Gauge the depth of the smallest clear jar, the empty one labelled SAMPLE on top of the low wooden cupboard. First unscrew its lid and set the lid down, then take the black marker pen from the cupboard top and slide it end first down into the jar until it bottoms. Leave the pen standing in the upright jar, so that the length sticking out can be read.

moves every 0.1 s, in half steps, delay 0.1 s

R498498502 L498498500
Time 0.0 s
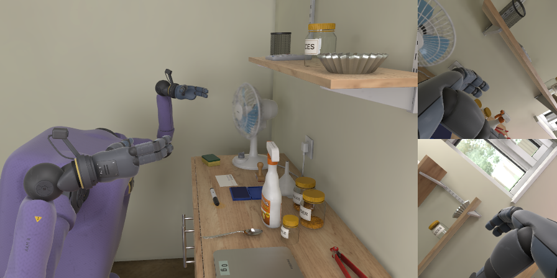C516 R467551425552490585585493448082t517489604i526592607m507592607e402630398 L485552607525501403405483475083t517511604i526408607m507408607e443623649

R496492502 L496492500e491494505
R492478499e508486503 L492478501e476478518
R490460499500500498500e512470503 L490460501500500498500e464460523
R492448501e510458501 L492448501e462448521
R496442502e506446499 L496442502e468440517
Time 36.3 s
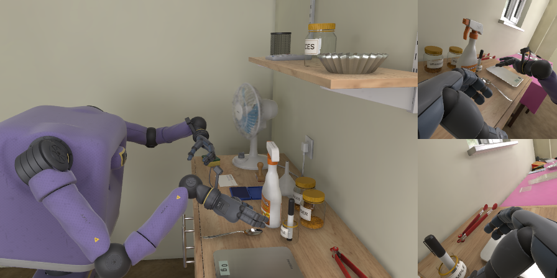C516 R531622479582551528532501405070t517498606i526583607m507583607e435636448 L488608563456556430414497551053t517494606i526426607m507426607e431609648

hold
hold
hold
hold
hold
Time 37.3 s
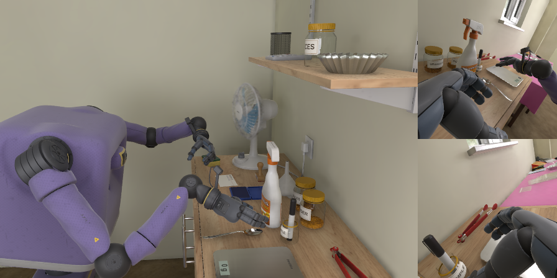C516 R531622479582550528532501405070t517498606i526583607m507583607e435636448 L488608563456556430414497551053t517494606i526426607m507426607e431609648

hold
hold
hold
hold
hold
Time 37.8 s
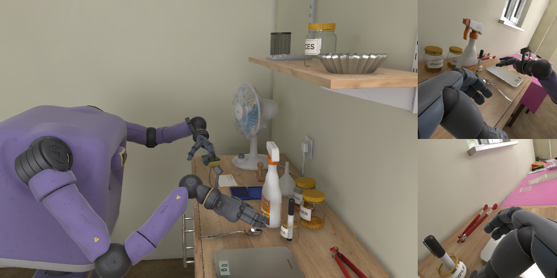C516 R531622479582551528532501405070t517498606i526583607m507583607e435636448 L488608563456556430414497551053t517494606i526426607m507426607e431609648

hold
hold
hold
hold
hold
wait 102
done
